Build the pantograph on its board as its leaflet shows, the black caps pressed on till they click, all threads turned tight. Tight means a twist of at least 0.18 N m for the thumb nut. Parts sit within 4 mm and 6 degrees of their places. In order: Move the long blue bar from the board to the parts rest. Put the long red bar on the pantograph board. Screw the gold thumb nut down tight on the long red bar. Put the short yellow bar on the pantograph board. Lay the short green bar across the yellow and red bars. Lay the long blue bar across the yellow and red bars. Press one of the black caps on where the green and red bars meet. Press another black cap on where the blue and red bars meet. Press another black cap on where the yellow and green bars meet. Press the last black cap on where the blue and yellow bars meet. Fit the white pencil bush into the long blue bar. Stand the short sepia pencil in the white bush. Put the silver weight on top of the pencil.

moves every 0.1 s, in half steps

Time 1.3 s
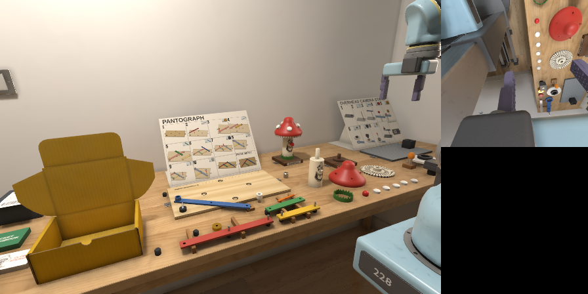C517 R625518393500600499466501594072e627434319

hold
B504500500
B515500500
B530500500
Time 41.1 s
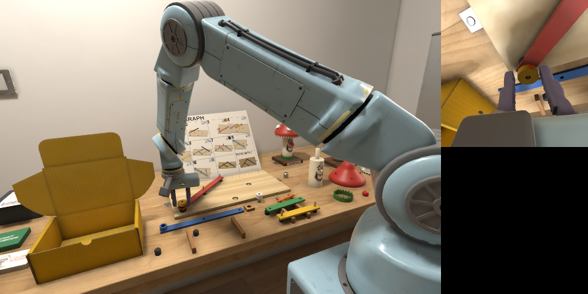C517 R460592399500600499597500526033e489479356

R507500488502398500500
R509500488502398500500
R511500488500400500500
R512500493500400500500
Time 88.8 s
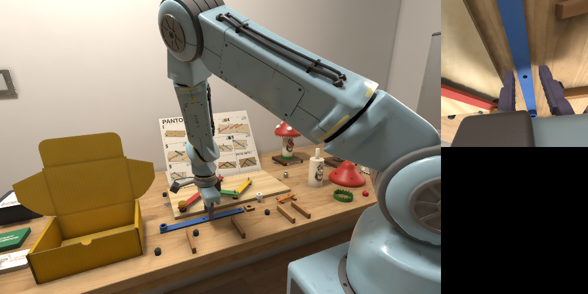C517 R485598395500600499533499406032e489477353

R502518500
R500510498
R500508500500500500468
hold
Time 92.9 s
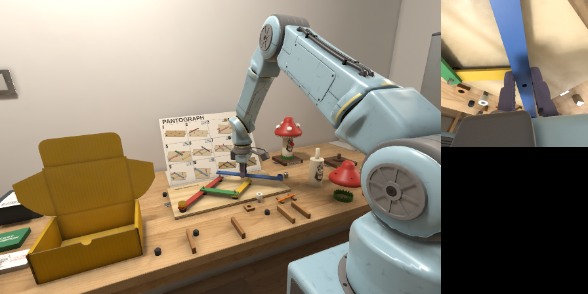C517 R517590441500600499534501594021e538477391

R500510500
R500510500
R500510500
R500512500
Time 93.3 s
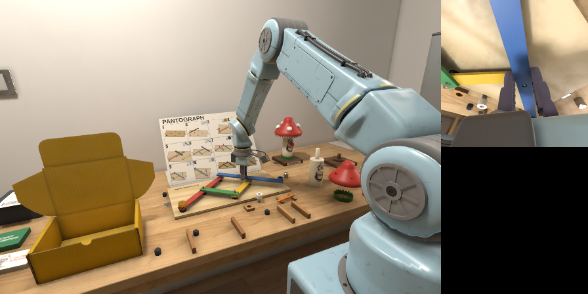C517 R517592441500600499535501594021e538479392

R500512500
R500510498
R500506498
hold
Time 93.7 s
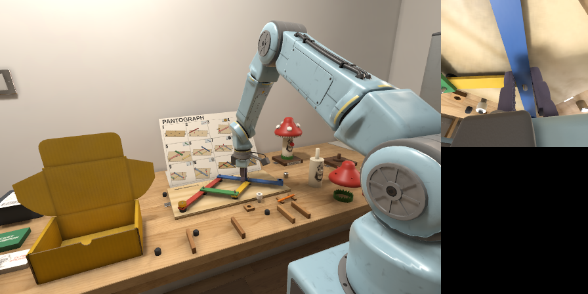C517 R517594441500600500535500594021e538480393

R500502500500500500500
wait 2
R500502500500500500510
R500502500500500500508
hold
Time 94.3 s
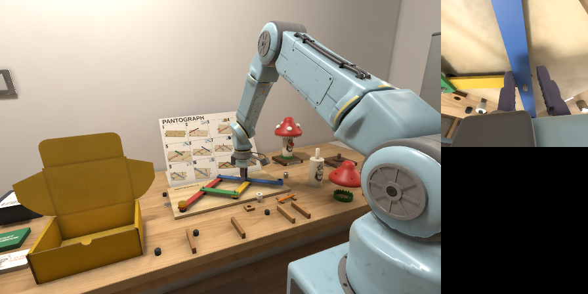C517 R517594441500600499535500594029e538480393

hold
R500492500
R498478498
R489472477500496500500
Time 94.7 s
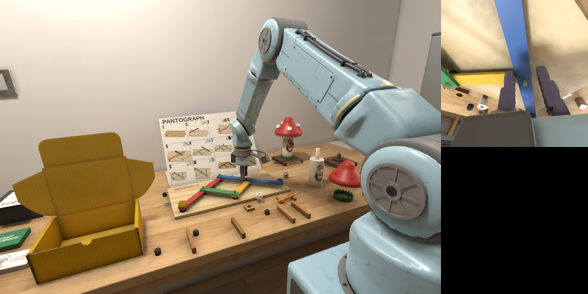C517 R517591440500600500535500594029e538479392

R471480445500488500500
R456488418500480500496
R452496410500478500500
R452498408500478500500
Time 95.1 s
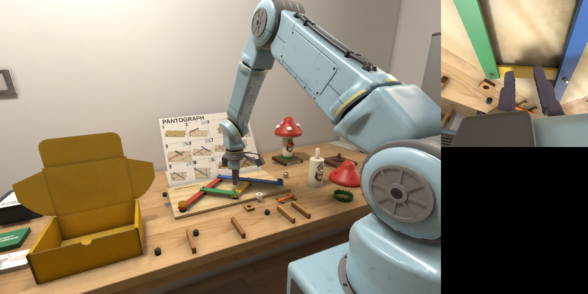C517 R507589423500600500521500598025e533471385

R451498404500478500500
R451498404500478500500
R451498404498478500500
R450498406498478500500
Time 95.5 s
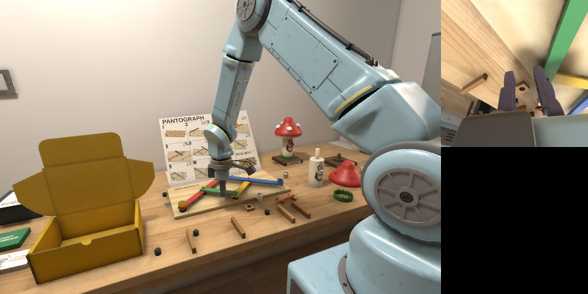C517 R496588401500600499504501600025e523465375

R450498408500480500500
R450498408500480500500
R452500406500478500500
R458500416500480500500
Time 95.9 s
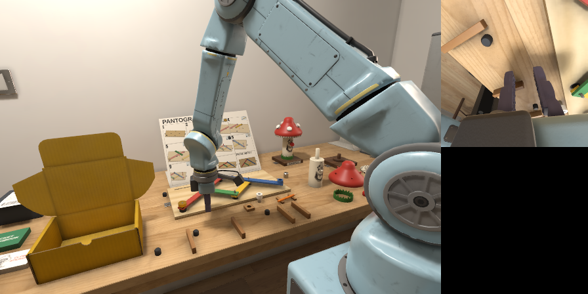C517 R485588381500600500488500599025e513462364

R465498432500484500500
R476502453498490500500
R485510471498494500500
R493514486
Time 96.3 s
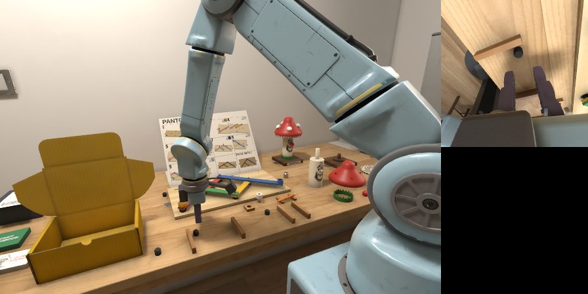C517 R480589372501600499481501598025e508462358

R496514496500498500500
R500508500
R500504500
hold
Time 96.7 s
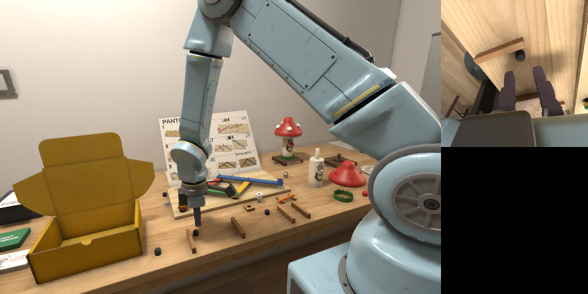C517 R480591372501600499480501598025e506463358

hold
hold
R494514500
R490528500
R490534500
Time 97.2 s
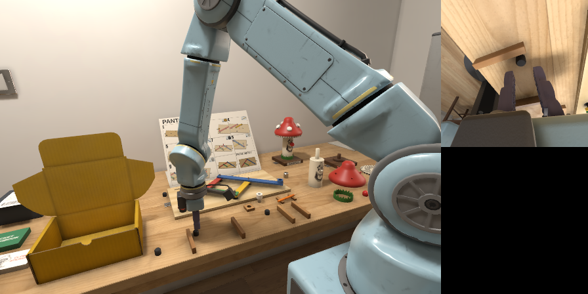C517 R479594372501600499480501598025e504466359

R494530500
R496524500
R498518502
R500512502
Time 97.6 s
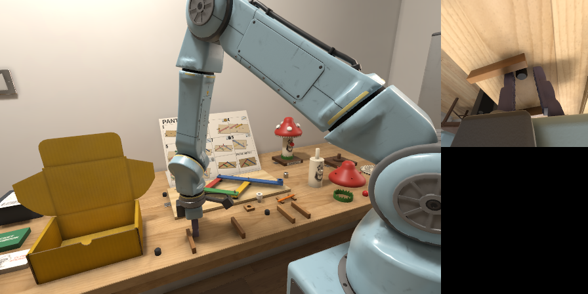C517 R478599372501600499480501598025e500470361

R500506502
hold
hold
R500500500500500500475
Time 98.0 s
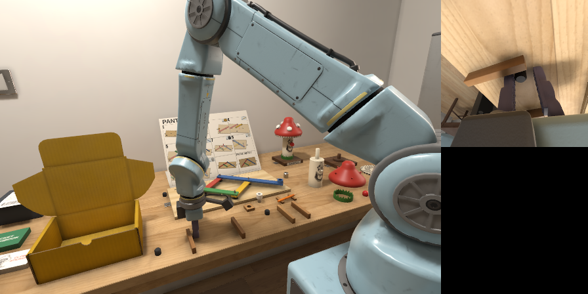C517 R478600372501600499480501598025e500471361

hold
hold
hold
R500498500
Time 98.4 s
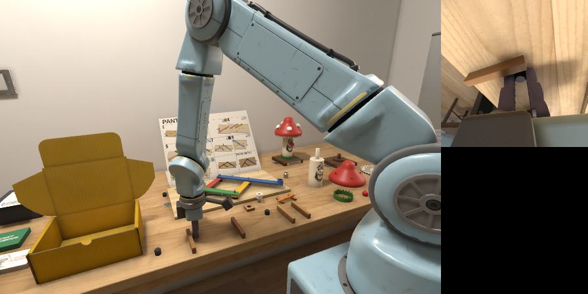C517 R478600372501600499480501598015e500471361

R500486502
R500472510
R500466542
R502468574
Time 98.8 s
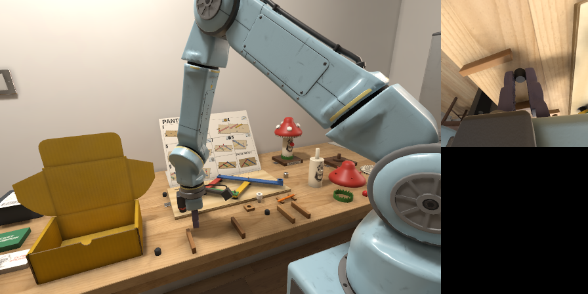C517 R478594379501600500480501598015e504468362

R504476592
R501480598
R501484602
R501484602
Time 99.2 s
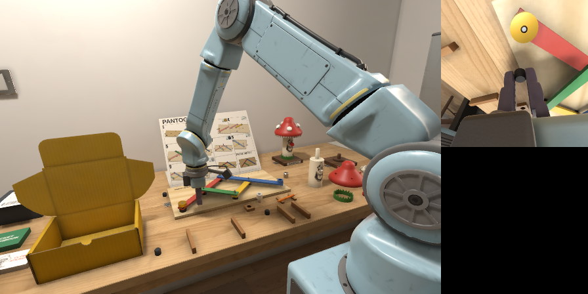C517 R479590400501600499480501598015e513470373

R501484600
R501484596
R502488578
R501492560
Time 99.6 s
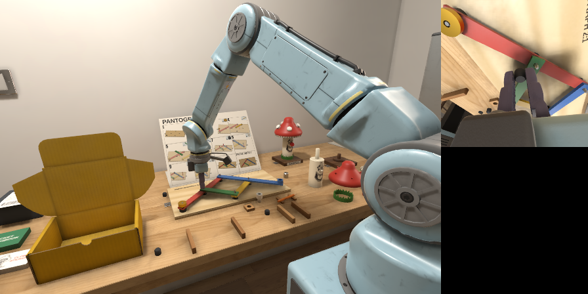C517 R479587419501600499480501598015e519475381

R500498540
R501502524
R501506512
R500508506
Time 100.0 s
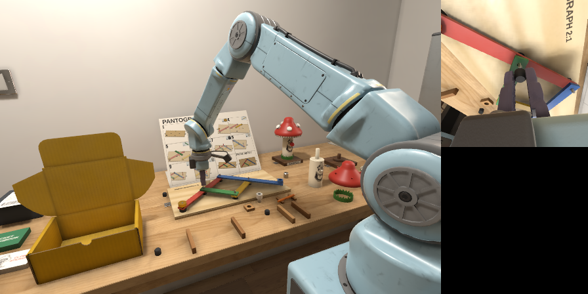C517 R480588424500600499480501598015e520478384

hold
hold
hold
R500504498
R498506500
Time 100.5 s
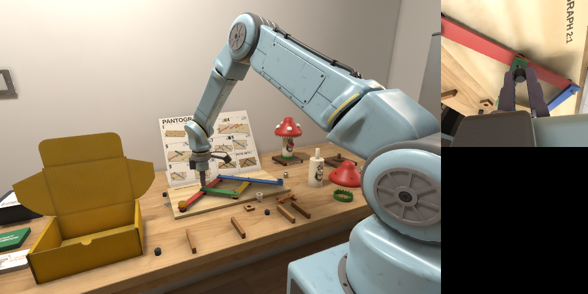C517 R480589424500600499480501598015e519478384

R498510500
R500510500
R502512500
R500512500
